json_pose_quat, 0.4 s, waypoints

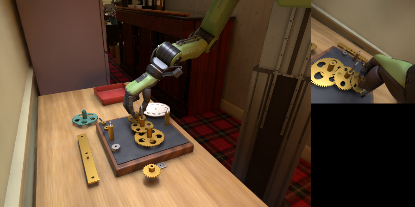R 420 -336 82, 7 -3 -100, 88 -47 7, 7, tips 15 35 124, 24 58 125, 6 56 125, -11 43 56. Base. Camera 848 125 430, -67 -59 -44, -66 75 1
{"arm": {"position": [0.420, -0.336, 0.082], "rotation": [0.030, 0.856, 0.516, 0.024], "gripper": 0.007, "thumb": [0.015, 0.035, 0.124], "index": [0.024, 0.058, 0.125], "middle": [0.006, 0.056, 0.125], "ring": [-0.011, 0.043, 0.056]}, "base": [0.000, 0.000, 0.000]}

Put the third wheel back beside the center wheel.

{"arm": {"position": [0.420, -0.336, 0.081], "rotation": [0.028, 0.856, 0.516, 0.023], "gripper": 0.016, "thumb": [0.015, 0.030, 0.124], "index": [0.024, 0.063, 0.125], "middle": [0.006, 0.062, 0.126], "ring": [-0.011, 0.044, 0.056]}}
